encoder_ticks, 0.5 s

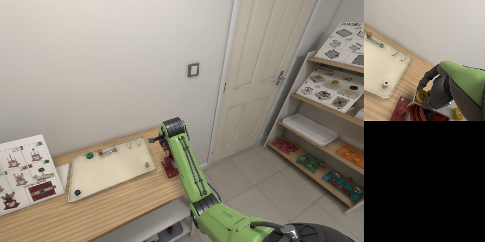R joints 30 5 101 -94 7, 608 -198 1050, 2 -1 -100, 99 -14 2, 1, tips 2 35 124, 28 58 125, 7 45 70, -10 42 62. Torso joints 812. Base. Camera 127 -40 1581, 71 -36 -61, -46 -89 0
2393,2106,3198,983,2124,1,2,35,124,28,58,125,7,45,70,-10,42,62,812,0,0,2048

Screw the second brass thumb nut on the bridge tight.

2392,2106,3199,983,2124,0,16,40,121,20,53,122,7,45,69,-10,42,62,812,0,0,2048
